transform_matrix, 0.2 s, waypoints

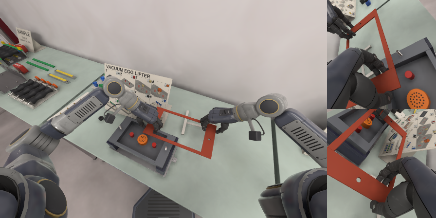R 375 -214 182, 0 -1 -100, 38 93 0, 38, tips 15 21 124, 23 73 126, 7 74 125, -10 42 56, -22 41 51. L 384 62 182, 0 -1 -100, 26 97 -1, 38, tips 15 -21 124, 23 -73 126, 6 -76 125, -10 -42 56, -22 -42 51. Base. Head 0 52. Camera 108 -1 675, 61 0 -79, 0 -100 0
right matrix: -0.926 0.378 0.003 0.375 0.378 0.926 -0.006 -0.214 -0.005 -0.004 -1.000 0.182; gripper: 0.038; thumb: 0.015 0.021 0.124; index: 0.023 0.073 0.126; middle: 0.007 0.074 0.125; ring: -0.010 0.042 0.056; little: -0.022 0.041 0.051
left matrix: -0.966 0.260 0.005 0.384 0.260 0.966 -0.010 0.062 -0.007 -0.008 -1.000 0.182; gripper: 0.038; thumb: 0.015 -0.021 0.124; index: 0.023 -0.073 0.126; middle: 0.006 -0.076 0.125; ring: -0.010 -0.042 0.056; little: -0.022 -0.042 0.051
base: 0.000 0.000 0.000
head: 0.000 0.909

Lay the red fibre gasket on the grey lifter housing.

right matrix: -0.921 0.388 0.003 0.363 0.388 0.921 -0.002 -0.172 -0.003 0.000 -1.000 0.178; gripper: 0.023; thumb: 0.015 0.029 0.123; index: 0.023 0.067 0.124; middle: 0.006 0.069 0.124
left matrix: -0.963 0.269 0.000 0.376 0.269 0.963 -0.004 0.104 -0.001 -0.004 -1.000 0.178; gripper: 0.023; thumb: 0.016 -0.030 0.122; index: 0.023 -0.065 0.124; middle: 0.006 -0.072 0.124; little: -0.021 -0.042 0.051
head: -0.001 0.907
